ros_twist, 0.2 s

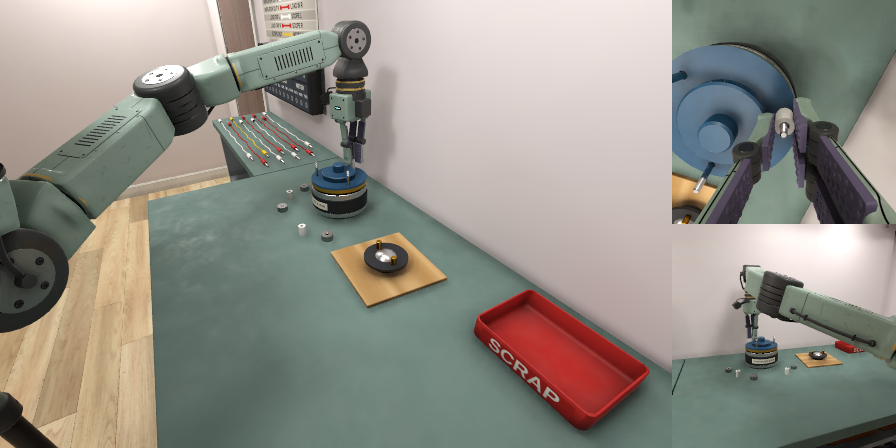R 867 52 117, 0 0 -100, 100 3 0, 14. Base. Camera 319 -465 403, 58 61 -54, 71 -70 -4

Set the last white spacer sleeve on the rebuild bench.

twist: {linear: {x: 0.000, y: -0.001, z: 0.088}, angular: {x: 0.00, y: 0.00, z: 0.00}}
gripper: {position: 0.009}
cmd_vel: {linear: {x: 0.000, y: 0.000}, angular: {z: 0.00}}
